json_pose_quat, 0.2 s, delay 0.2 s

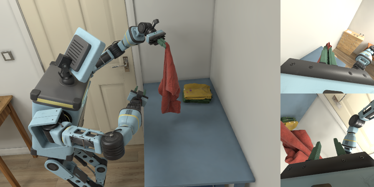R 463 108 339, 16 98 -6, -87 17 46, 43. L 636 180 580, 55 -79 -28, -82 -57 0, 3. Base. Camera 556 -1100 1157, -7 82 -57, 99 1 -11
{"right": {"position": [0.463, 0.108, 0.339], "rotation": [0.401, -0.325, 0.652, 0.555], "gripper": 0.043}, "left": {"position": [0.636, 0.180, 0.580], "rotation": [0.280, 0.709, -0.371, 0.531], "gripper": 0.003}, "base": [0.000, 0.000, 0.000]}

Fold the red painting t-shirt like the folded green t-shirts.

{"right": {"position": [0.497, 0.101, 0.335], "rotation": [0.182, 0.076, 0.642, 0.741]}, "left": {"position": [0.636, 0.180, 0.578], "rotation": [0.280, 0.709, -0.371, 0.530], "gripper": 0.000}}
